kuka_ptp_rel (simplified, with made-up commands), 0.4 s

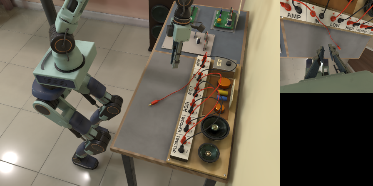R joints -31 30 -35 85 4 74 -23, 538 6 992, -6 -21 -98, 37 -91 18, 21. Torso joints 274. Base. Camera 630 -831 1801, -19 61 -77, 97 24 -5

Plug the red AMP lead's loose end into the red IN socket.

PTP_REL {A1 6.42, A2 8.70, A3 1.54, A4 -6.70, A5 -4.51, A6 9.59, A7 -11.19}
